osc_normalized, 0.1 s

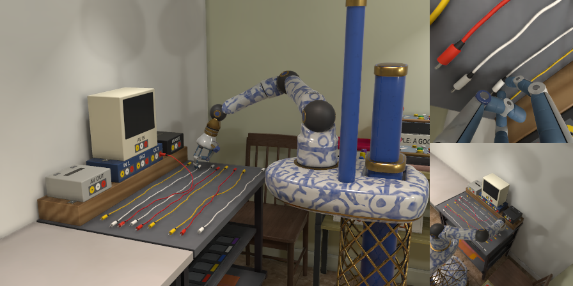R 612 -195 17, 34 14 -93, 87 34 36, 26, tips 0 28 102, 16 8 147, -15 9 146. Base. Camera -211 1549 608, 38 -89 -25, -92 -39 -2

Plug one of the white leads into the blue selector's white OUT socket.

[0.000, -0.001, 0.061, 0.001, 0.000, -0.028, 0.64, 0.000, 0.000, 0.000, 0.000, 0.000, 0.000, 0.000, 0.000, 0.000, 0.000, 0.000, 0.000]
